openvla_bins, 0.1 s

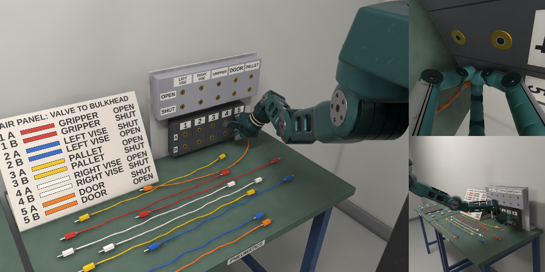R 130 -31 1417, -27 8 96, 45 -87 20, 1, tips 0 -11 150, -2 -1 145, -12 7 151. Base. Camera 739, 5 -86 -50

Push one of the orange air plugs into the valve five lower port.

128 128 128 128 128 128 30 128 128 128 128 128 128 128 128 128 128 128 128
